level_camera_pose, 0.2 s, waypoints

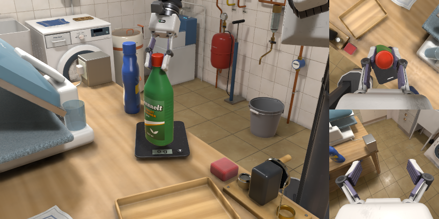R 91 140 1667, -88 45 -11, -13 -2 99, 96. L -22 289 843, -19 83 -53, -94 -1 33, 34. Camera 589, 0 45 89, 100 0 0
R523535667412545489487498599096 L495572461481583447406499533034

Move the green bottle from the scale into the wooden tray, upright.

R522535667412545489487498599096 L494572447486582444403500523028
